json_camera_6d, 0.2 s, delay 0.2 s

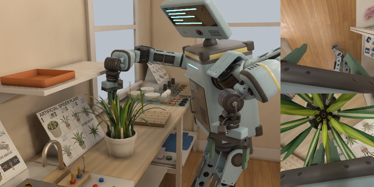R -151 47 1515, -5 95 31, -71 18 -68, 15. L 299 226 969, 2 97 22, -70 -14 70, 110. Base. Camera 686, -2 -97 -24
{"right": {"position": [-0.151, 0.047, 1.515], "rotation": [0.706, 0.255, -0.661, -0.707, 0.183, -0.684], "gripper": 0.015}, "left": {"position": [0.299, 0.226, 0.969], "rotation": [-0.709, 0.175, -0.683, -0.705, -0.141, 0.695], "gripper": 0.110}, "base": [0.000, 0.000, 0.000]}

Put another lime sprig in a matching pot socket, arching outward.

{"right": {"position": [-0.151, 0.049, 1.515], "rotation": [0.705, 0.256, -0.661, -0.707, 0.181, -0.684], "gripper": 0.026}, "left": {"position": [0.299, 0.226, 0.969], "rotation": [-0.709, 0.175, -0.683, -0.705, -0.141, 0.695], "gripper": 0.110}, "base": [0.000, 0.000, 0.000]}
